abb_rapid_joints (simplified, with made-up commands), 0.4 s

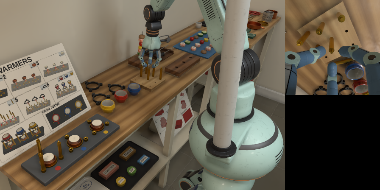R joints 21 26 110 5 39 -145, 420 -167 106, 0 2 -100, -49 87 1, 27, tips 0 -22 147, 19 11 147, -19 10 147. Torso joints 284. Base. Camera -229 873 737, 45 -70 -55, -81 -58 6
MoveAbsJ [21.4,25.6,109.6,5.5,38.6,-144.9], v10, fine, tool0;
g_MoveTo 27.5;
Set_thumb [0.0,-21.9,146.9];
Set_index [18.9,10.9,146.7];
Set_middle [-18.9,10.4,146.7];
Set_torso [284.4];
Set_base [0.0,0.0,0.0];

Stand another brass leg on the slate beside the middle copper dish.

MoveAbsJ [21.1,28.4,109.9,5.7,35.5,-144.9], v80, fine, tool0;
g_MoveTo 27.3;
Set_thumb [0.0,-22.3,146.0];
Set_index [18.6,10.2,147.0];
Set_middle [-18.8,10.2,146.7];
Set_base [0.1,0.1,0.0];
